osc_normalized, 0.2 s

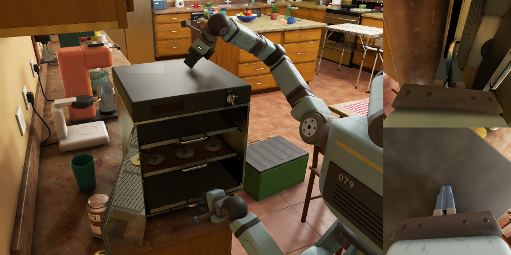R 421 -596 1489, 46 -38 -80, -64 -77 0, 0. L 492 -295 1089, 21 -85 -49, 1 -49 87, 9. Camera 812 451 1798, -31 -83 -46, -93 36 -1

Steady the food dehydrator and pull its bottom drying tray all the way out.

[0.000, 0.000, 0.000, 0.000, 0.000, 0.000, 1.00, -0.002, 0.205, 0.003, 0.000, 0.000, 0.000, 1.00]
